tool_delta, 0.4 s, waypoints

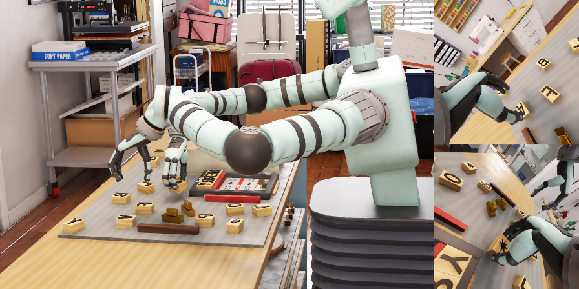R -120 564 1741, 0 100 0, -42 0 -91, 36, tips 13 13 105, 18 61 105, 3 61 105. L -211 495 1588, 0 100 0, 97 0 -22, 53, tips 13 -6 105, 18 -72 106, 4 -72 106. Base. Camera 617, -1 26 97, 100 3 0

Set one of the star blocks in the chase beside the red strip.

R543410487501500577485t501511498i500492499m500495499 L501500500500500500500t500500500i500499500m500500500 B500500500
